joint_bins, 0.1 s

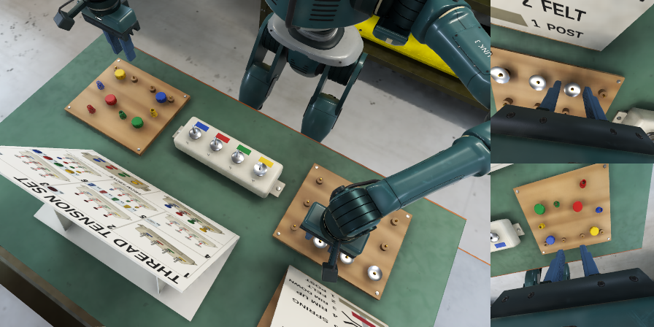R joints 122 63 -113 113 -75 90 -133, 404 -292 149, 0 0 -100, 1 -100 0, 30. L joints 101 49 -113 86 -81 77 -145, 514 299 33, -1 0 -100, 1 -100 0, 42. Torso joints 359. Base. Camera 734 225 706, -38 -21 -90, -53 85 3

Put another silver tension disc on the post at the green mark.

128 128 128 128 128 128 128 69 128 128 128 128 128 128 128 50 128 128 128 128
